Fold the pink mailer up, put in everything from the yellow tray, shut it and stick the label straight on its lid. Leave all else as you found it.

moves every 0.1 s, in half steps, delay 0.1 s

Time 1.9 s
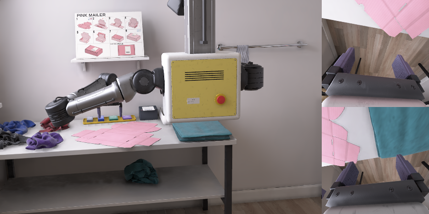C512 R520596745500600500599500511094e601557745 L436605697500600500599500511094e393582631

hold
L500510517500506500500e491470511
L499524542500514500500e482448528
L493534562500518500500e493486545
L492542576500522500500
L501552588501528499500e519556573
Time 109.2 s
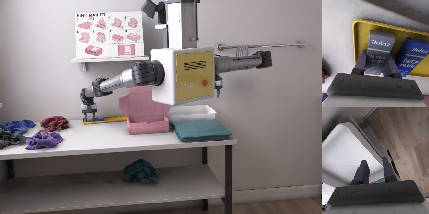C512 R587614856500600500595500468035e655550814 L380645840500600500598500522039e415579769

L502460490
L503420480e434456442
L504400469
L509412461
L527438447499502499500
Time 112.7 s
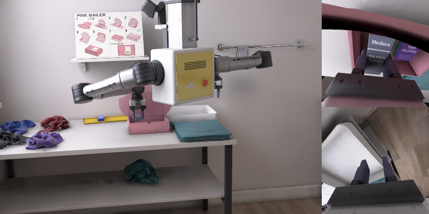C512 R587614856500600500595500468035e655550814 L465632777500600500599500515039e395583735

L499574499
L499554499
L500530500
L500514500501498499512
Le499494501
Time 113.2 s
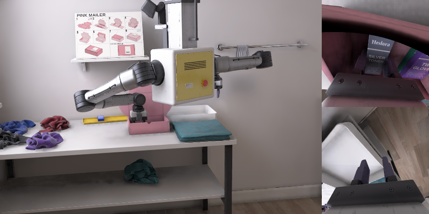C512 R587614856500600500595500468035e655550814 L465645777501600500599499515039e397591732

L499500501500500500500
hold
hold
hold
L500492500
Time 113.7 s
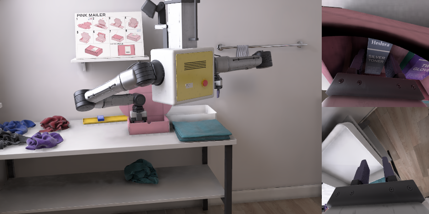C512 R587614856500600500595500468035e655550814 L465645777501600500599499515051e397589733

L500454500
L497412500500500500504
L489396500
L476406498
L444438493
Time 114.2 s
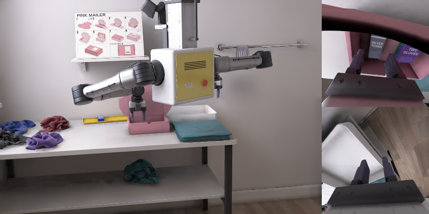C512 R587614856500600500595500468035e655550814 L463625777501600500599499515055e393579734

L410470489
L390488486
L386492487
L388494490
L391494496e489468422
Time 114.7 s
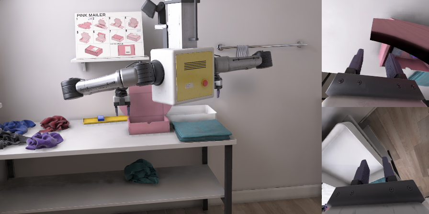C512 R587614855500600499595500468035e655550814 L436620774501600500599499515055e386570710

L402496513
L416498533501498501500
L436500563501496501500
L453504586
L462504602500496500500
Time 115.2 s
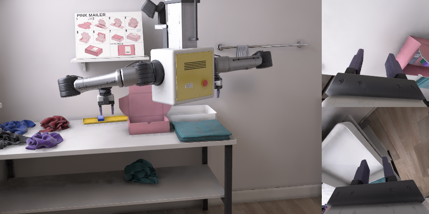C512 R587614855500600499595500468035e655550814 L416620786501600500599499517055e385567710

L466506609500496500500e512502591
L469506610500496503500e517500597
L469506610500496503500e523502597
L467506611501496501500e529504597
L469508612500496500500e537506600
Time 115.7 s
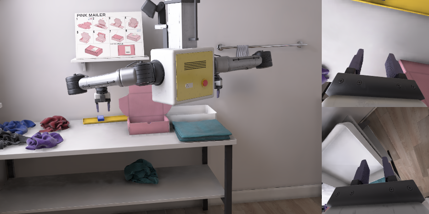C512 R587614856500600500595500468035e655550814 L406622814501600500598499520055e390568734

L469514610500496500500e544506602
L472522607
L473534603501498501500
L475540596
L484530562
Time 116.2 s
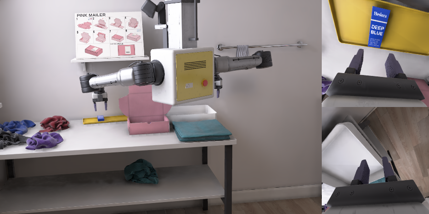C512 R587614856500600500595500468035e655550814 L398628840501600499597499522055e405571760

L497512525
hold
hold
hold
hold
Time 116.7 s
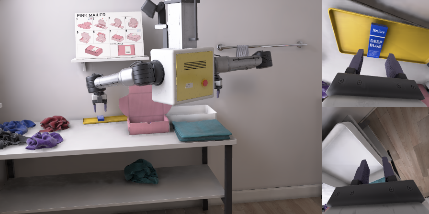C512 R587614855500600499595500468035e655550814 L397630843501600500597499522055e408572763

L501502501
L501502501
hold
hold
hold
L500542500
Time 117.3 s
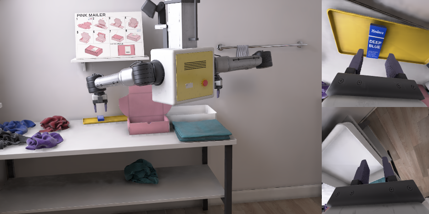C512 R587614856500600500595500468035e655550814 L397630844501600500597499522055e408572764

L497580500501502501500
L501582499
L501548501
L499522501
hold
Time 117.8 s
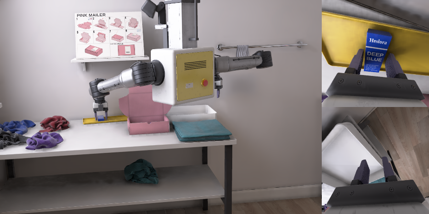C512 R587614855500600500595500468035e655550814 L397644844500600500598500521055e412580766

hold
L500498500500500500497
hold
hold
L500500500
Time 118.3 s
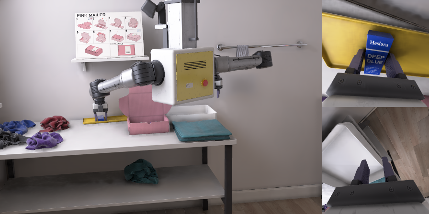C512 R587614856500600500595500468035e655550814 L397644844500600500598500521053e412580766

L500500500500500500497
hold
L500500500500500500497
hold
L500500500500500500497
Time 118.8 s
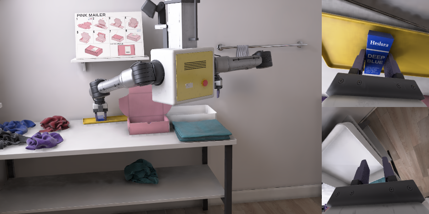C512 R587614856500600500595500468035e655550814 L397644844500600500598500521046e412580766

hold
L500500500500500500497
hold
L500500500500500500497
hold
hold
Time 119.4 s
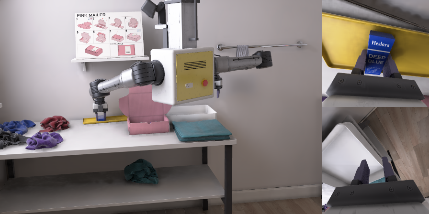C512 R587614856500600500595500468035e655550814 L397644844500600500598500521039e412580766

hold
hold
hold
L499500499
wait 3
L502458490e474472481
L503418480e454452466
L505400470
L515412464499502499500
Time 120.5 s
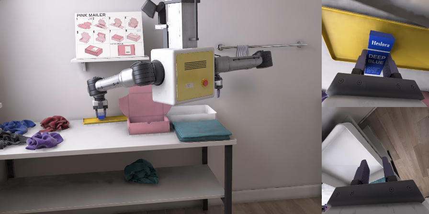C512 R587614856500600500595500468035e655550814 L397634841500600501598500521039e405572760

L535434450499504499500
L553456436500508500500
L564472425500510500500e459482437
L564478428499508499500e468486443
L544488453499506499500
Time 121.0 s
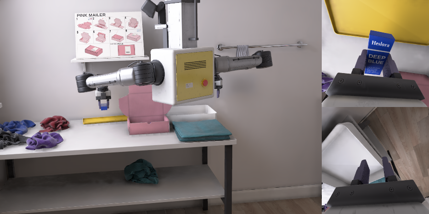C512 R587614855500600499595500468035e655550814 L409620826499600501599500516039e394567744

hold
hold
hold
R500500500 L501500499 B499500500
L501500499 B493504500
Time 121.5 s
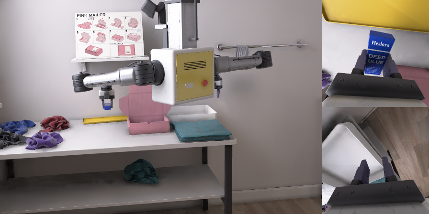C512 R587614856500600500595500468035e655550814 L413619822500600500599500514039e394567743

B483511500
B472519500
B461526500
B453531500
B448534500
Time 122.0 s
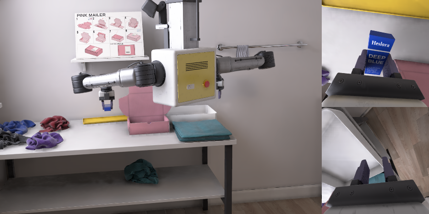C512 R588613840500600499595500468035e657550796 L415619807500600500599500514039e396567724

B447535500
B449534500
B454531500
B461526500
B470520500
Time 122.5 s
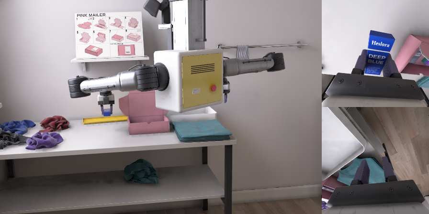C512 R592614808500600499595500468035e661550765 L419619775500600500599500514039e400567694

B482512500
hold
hold
hold
hold
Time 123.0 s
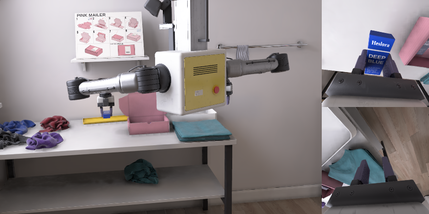C512 R593613801500600500595500468035e662550760 L420619768500600501599500514039e401567688

hold
hold
hold
R480492502503484503500 L544502511
R462486503504468504500 L586504518
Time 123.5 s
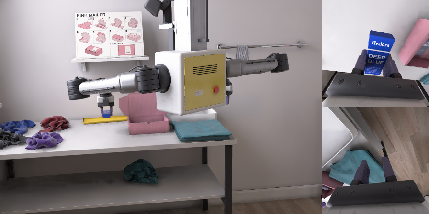C512 R593613801500600500595500469035e661550761 L420619768500600500599500514039e401567689

R453482506506462506500 L610506523
R453482506506462506500 L610506523
R450484503506460506500 L607506523e535506555
R450484503506460506500 L606506521500498500500
R452482504506462506500 L600510521
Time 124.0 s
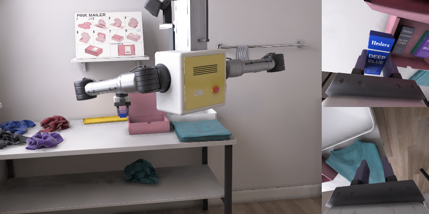C512 R581609802494600504600505504035e657551770 L448621774500600500599500514039e410570703

R452482504506462506500 L591522518
R452484502506462506500 L562548513
R450484503507462507500 L531572506
R450484503507462507500 L508574500
R452484502506460506500 L501558499
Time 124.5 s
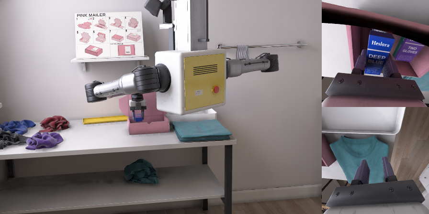C512 R568604803487599506592510538035e651552779 L465633777500600500599500515039e418579710

R452482502506462506500 L499534501e504514499
R453484503506464506500 L499516501500500500512e501502501
R470490503504478504500
R490496501501492501500
hold
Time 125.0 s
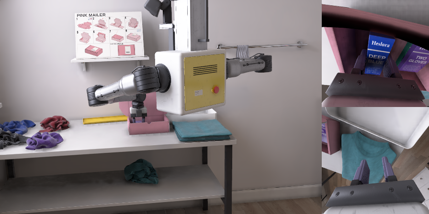C512 R558601804481598506577511562035e647553785 L464639777500600500599500515050e419580710

R501500499500500500500
L500500500
hold
hold
hold
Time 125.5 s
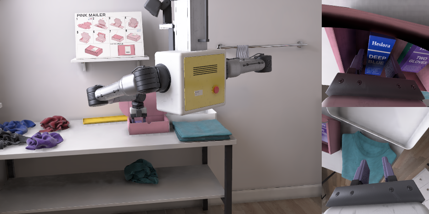C512 R558601803481598506577511563035e647553785 L465639777500600500599500515051e419580710

hold
L500496500
R501502501e500496500 L500492500e500492500
Re500490500 L500488500e500486500
Re499484501 L500486500e500484500
Re499482501 L500482500e500482500
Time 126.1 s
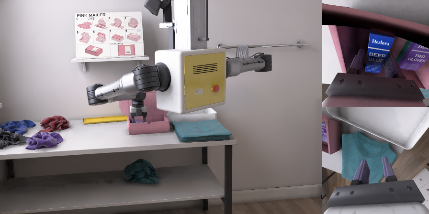C512 R558601804482598506577511563035e647551785 L465637777500600500599500515051e419578710

Re497480503 L500478500e500478500
Re497476503 L500474500e500474500
Re497472503 L500472500e500472500
Re496470504 L500468500e500468500
Re494468506 L500466500e500464500
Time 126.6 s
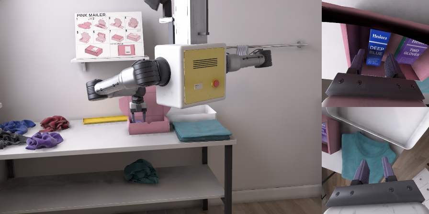C512 R558601804482598506577511562035e646544786 L465630777500600500599500515051e419571710

Re494466506 L500462500e500462500
R499502499e493466507 L500460500e500462500
Re493466507 L500458500e500460500
Re493464507 L500458500e500458500
Re491462508 L500456500e500456500
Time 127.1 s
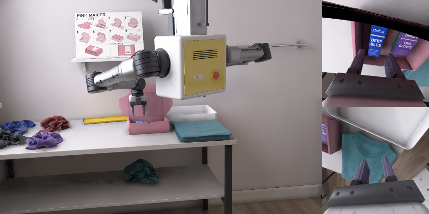C512 R558601803481598506577511563035e644535788 L465619777500600500599500515051e419560710

Re490462510 L500456500e500456500
Re490464510 L500454500e500456500
Re490464510 L500452500e500456500
Re488464511 L500452500e500454500
Re487464512 L500456500e500456500
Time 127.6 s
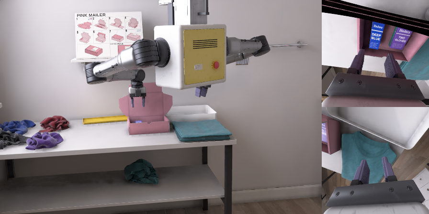C512 R558601803482598506577511563035e642526791 L465606777500600500599500515051e419549710

Re487466512 L500458500e500458500
Re487468512 L500460500e500458500
Re487470512 L500458500e500458500
Re487470512 L500458500e500460500
Re487470512 L500458500e500460500
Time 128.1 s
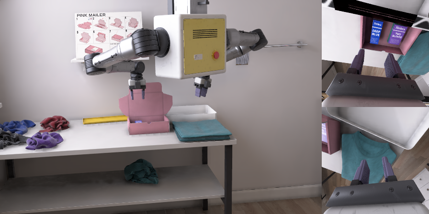C512 R558601803481598506577511563035e638517794 L465595777500600500599500515051e419538711

Re486472511 L500462500e500460500
Re486472511 L500464500e500460500
R500498500e484472512 L500464500e501462499
Re483470514 L500468500e501462499
Re484474512 L500472500e501466499
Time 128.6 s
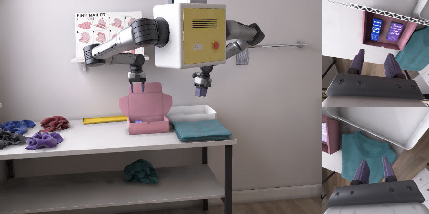C512 R558601803482598506577511563035e634510798 L465586777500600500599500515051e419527710

Re488480508 L500474500e500472500
Re491486505 L500476500e500478500
R500498500e493488504 L500480500e500480500
Re494490503 L500484500e500486500
L500488500e500490500
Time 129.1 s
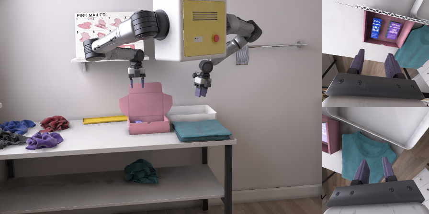C512 R558601804482598506577511563035e631506799 L465580777500600500599500515051e419521710

R500498500 L500492500e499494499
L500494500e500492503
Le499498499
hold
hold
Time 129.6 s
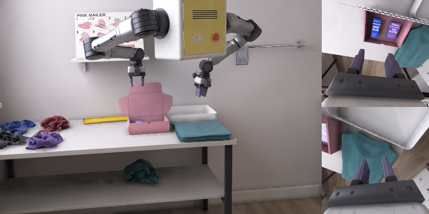C512 R558601804481598506577511563035e631505799 L465579777500600500599500515051e419521710

R487496501501490501500 L490502504503516497497
R474492502503478503500 L479504509506530494500
R466488502504474504500 L471506511507538493500
R467488501504474504500 L473506509507538493500
R470490501504474504500 L477506508509538495497
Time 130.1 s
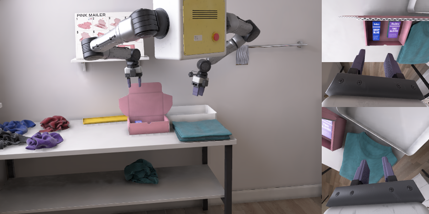C512 R552599804478597505565511575035e628506801 L460580779505600504599496490048e417521708

R469490502504474504500 L476506509509538495500
R469490502506474503500 L474506511506538494497
R469490502506474503500 L476506509506538494500
R469490502503474503500 L476506509509538495497e492496491
R469490502503476503500 L474506508509538495500
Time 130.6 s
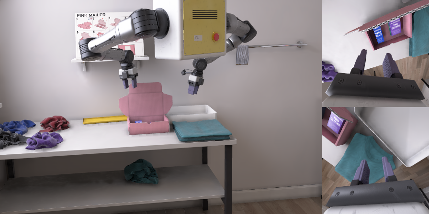C512 R544597804474597503545509589035e624507804 L453582781512599508590493456039e414521705

R467490501504474504500 L476504509507538493497
R469490499504474504500 L476506509507538493500
R470490501504474504500 L476506509509538495497
R469490502504476504500 L477506508509538495500
R469490502504476504500 L476506509507538493500
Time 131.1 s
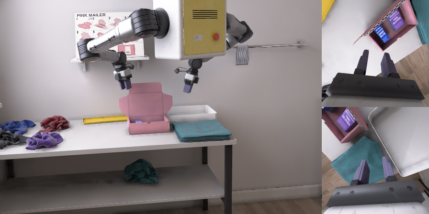C512 R536594804470595500523507597035e619507807 L447584784521597509569492428033e413522703

R470488501504474504500e478496512 L476506509506538494500
R470490501503474503500e476492515 L476504509507538496500
R469490502504474504500 L476504506509538495500
R467490501504474504500 L476506506507538493500
R467490501506476503500 L476506506507538493500
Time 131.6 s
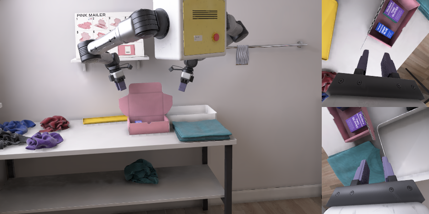C512 R527591805467594496500504600035e613507810 L440585786529595507540494408033e415524704

R465492503504478502500 L476506509509538495500
R458494502503482503500 L477508514507536496500
R443500501501488501500 L491522537504526496500
R438504504 L504532557503516497500
R457502505 L509526544
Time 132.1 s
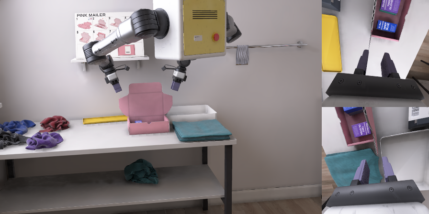C512 R515591805467594494486502599035e602508814 L437590793535594503514498401033e424527712

R484500501 L505510517501502501500
hold
hold
hold
hold
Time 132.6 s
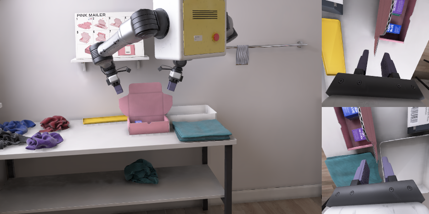C512 R513591805467594494486502599035e600508815 L437591795534594503513499401033e426527715

hold
R500500503 L499500501
hold
hold
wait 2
Re511514495
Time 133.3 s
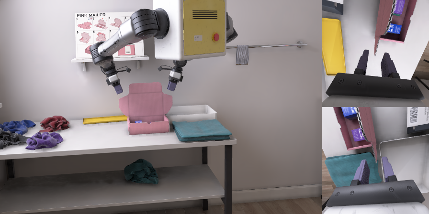C512 R513591806467594494486502599035e600508815 L437591795534594503513499401033e427527715

Re519534488
Re523544484
Re522544482
Re520546481
Re519546479
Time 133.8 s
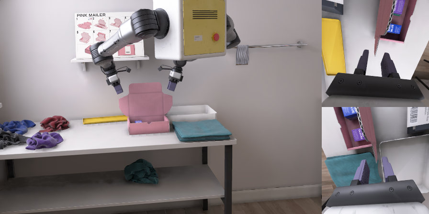C512 R513591806467594494486502599035e605519811 L437591795534594503513499401033e427527715

Re516544479
Re515544478
Re513546476
Re511550473
Re509550472
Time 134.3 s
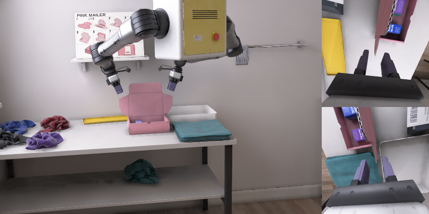C512 R513591806467594494486502599035e608531805 L437591795534594503513499401033e427527715

Re508550470
R499500499e505552468
Re502554465
Re500558462
Re495560457 L500500500
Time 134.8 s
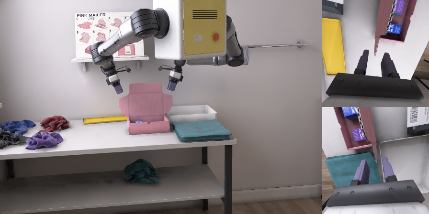C512 R513591806467594494486502599035e609545796 L437591795534594503513499401033e427527715

Re490562454
Re486562450
Re480564447
Re475564444
Re469562441
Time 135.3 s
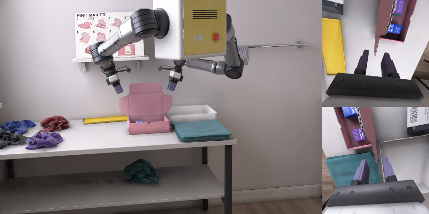C512 R513591806467594494486502599035e604561783 L437591795534594503513499401033e427527715

Re462560440
Re455558438
R500502500500500500500e459546448
Re477524473
hold
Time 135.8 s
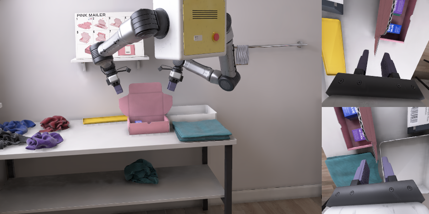C512 R513591805466594493486502599035e595574770 L437591795534594503513499401033e427527715

hold
hold
hold
R489526497501500501496 L510526499500500500496
R480552494 L521552499500502500500e524520508
R479558490 L523558498500502500500
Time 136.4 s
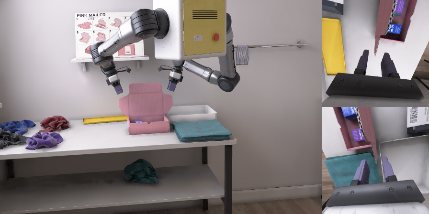C512 R511594806466594494486501599035e594575768 L438594795534594503513499401033e429529716

R485544495 L517544500
R492522500501500499496 L507524502501500501496
R497508500
R499500499500500500496 L500500500500500500496
hold
